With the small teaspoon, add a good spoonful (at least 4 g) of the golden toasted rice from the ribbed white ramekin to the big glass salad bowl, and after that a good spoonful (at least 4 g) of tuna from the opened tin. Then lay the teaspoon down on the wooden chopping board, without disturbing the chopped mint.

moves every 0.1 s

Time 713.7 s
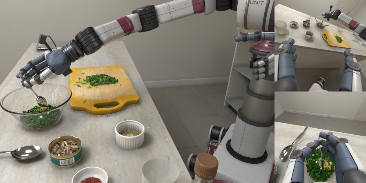C526 R421577425419546464457493590000t500489645i523506647m500505647r477507647e515542509 L586548414408539508495468595126t500576645i523426647m500426647r477426647e699483377

hold
hold
hold
hold
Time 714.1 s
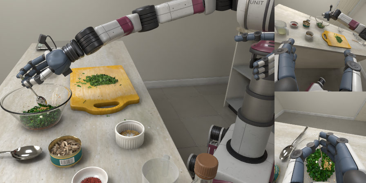C526 R421577425419546464457493590000t500489645i523506647m500505647r477507647e515542509 L586548414408539508495468595126t500576645i523426647m500426647r477426647e699483377

hold
hold
hold
hold
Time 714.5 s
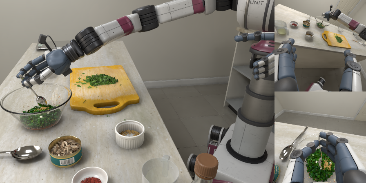C526 R421577425419546464457493590000t500489645i523506647m500505647r477507647e515542509 L586548414408539508495468595126t500576645i523426647m500426647r477426647e699483377

hold
hold
hold
hold
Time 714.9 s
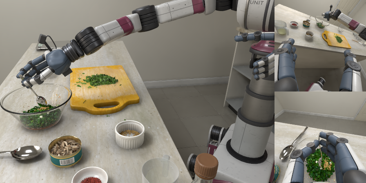C526 R421577425419546464457493590000t500489645i523506647m500505647r477507647e515542509 L586548415408539508495468595126t500576645i523426647m500426647r477426647e699483377

hold
hold
hold
hold
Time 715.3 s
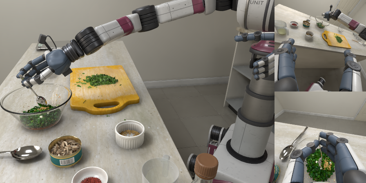C526 R421577425419546464457493590000t500489645i523506647m500505647r477507647e515542509 L586548415408539508495468595126t500576645i523426647m500426647r477426647e699483377

hold
hold
hold
hold
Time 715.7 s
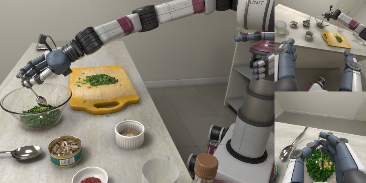C526 R421577425419546464457493590000t500489645i523506647m500505647r477507647e515542509 L586548415408539508495468595126t500576645i523426647m500426647r477426647e699483377

hold
hold
hold
hold
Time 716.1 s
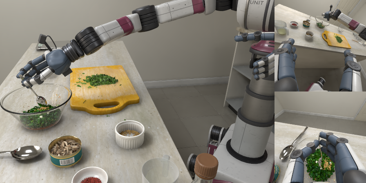C526 R421577425419546464457493590000t500489645i523506647m500505647r477507647e515542509 L586548414408539508495468595126t500576645i523426647m500426647r477426647e699483377

hold
hold
hold
hold
